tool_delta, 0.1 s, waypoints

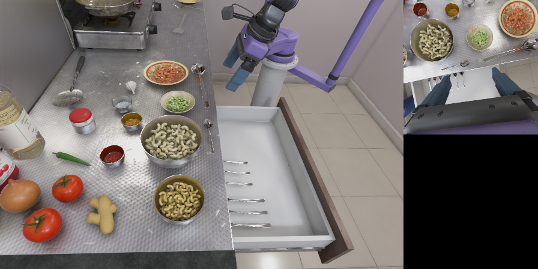R 101 334 544, -37 93 7, -1 -8 100, 94. Camera 669, 5 73 68, 100 -6 0

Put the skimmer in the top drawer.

R527506511501510498500
